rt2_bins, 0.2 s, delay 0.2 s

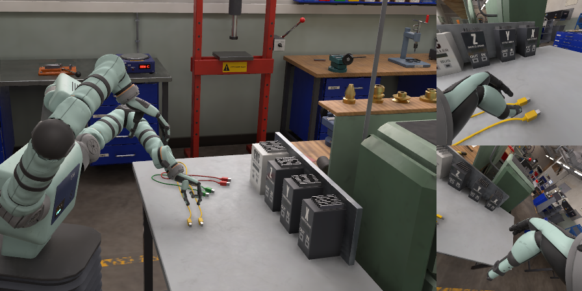R 400 -60 415, 0 0 -100, 100 0 0, 81, tips 13 -10 103, 18 89 104, 3 90 105. L 484 244 65, 19 -64 -74, -95 -30 1, 14, tips 13 -21 105, 13 -57 105, 5 -36 62. Base. Camera 719 -1381 914, -9 93 -36, 99 11 4

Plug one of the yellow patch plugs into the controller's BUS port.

0 128 128 128 128 128 128 0 128 128 128 128 128 128 128 128 128 129 127 124 128 128 128 211 128 128 128 128 128 128 128 128 128 128 128 128
